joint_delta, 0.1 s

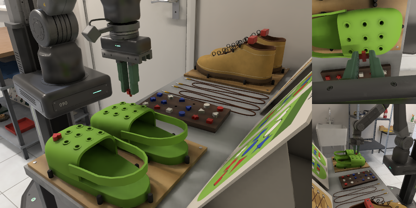R joints -6 29 102 1 48 -95, 471 -22 128, 0 1 -100, -98 -19 -1, 18. Torso joints 418. Camera 926 -365 365, -65 61 -45, 70 72 -4

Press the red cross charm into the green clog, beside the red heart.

R573503493492509437482
